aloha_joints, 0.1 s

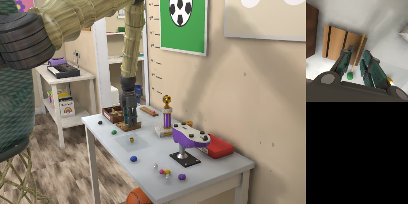R joints 112 5 21 94 128 29 82, 759 -85 809, 0 -1 -100, -50 -86 1, 30. Torso joints 748. Base. Camera -407 -877 1344, 84 46 -29, 48 -88 -3
[1.949, 0.095, 0.374, 1.641, 2.234, 0.503, 1.423, 0.27, 0.748, 0.000, 0.000, 0.000]

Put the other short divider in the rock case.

[1.935, 0.087, 0.365, 1.636, 2.225, 0.484, 1.435, 0.27, 0.749, 0.000, 0.000, 0.000]
